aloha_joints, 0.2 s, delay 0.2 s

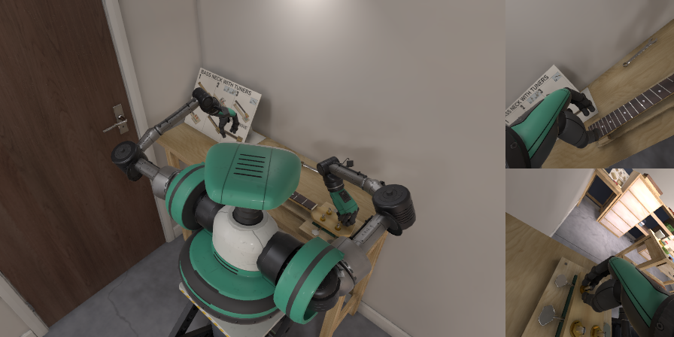R joints 111 11 -115 86 99 -106 168, 469 -81 922, -1 0 -100, -17 -99 0, 9, tips 14 33 124, 24 57 126, 6 56 126, -10 43 56, -22 41 51. L joints 113 103 -85 114 88 -75 11, 417 463 1080, -1 0 -100, -100 1 1, 33, tips 15 -23 124, 23 -71 125, 6 -71 125, -10 -40 66, -21 -39 60. Torso joints 248. Base. Camera -370 -400 1890, 56 51 -65, 68 -73 0
[1.975, 1.795, -1.482, 1.987, 1.541, -1.306, 0.192, 0.35, 0.015, -0.023, 0.124, 0.023, -0.071, 0.125, 0.006, -0.071, 0.125, -0.010, -0.040, 0.066, -0.021, -0.039, 0.060, 1.938, 0.200, -2.012, 1.494, 1.732, -1.843, 2.929, 0.09, 0.014, 0.033, 0.124, 0.024, 0.057, 0.126, 0.006, 0.056, 0.126, -0.010, 0.043, 0.056, -0.022, 0.041, 0.051, 0.248, 0.000, 0.000, 0.000]

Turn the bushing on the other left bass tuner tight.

[1.975, 1.794, -1.482, 1.985, 1.542, -1.306, 0.190, 0.35, 0.015, -0.022, 0.124, 0.024, -0.071, 0.125, 0.006, -0.071, 0.125, -0.010, -0.040, 0.066, -0.021, -0.039, 0.060, 1.938, 0.203, -2.009, 1.500, 1.729, -1.836, 2.921, 0.00, 0.017, 0.038, 0.123, 0.023, 0.054, 0.125, 0.006, 0.053, 0.125, -0.010, 0.043, 0.056, -0.021, 0.041, 0.052, 0.248, 0.000, 0.000, 0.000]
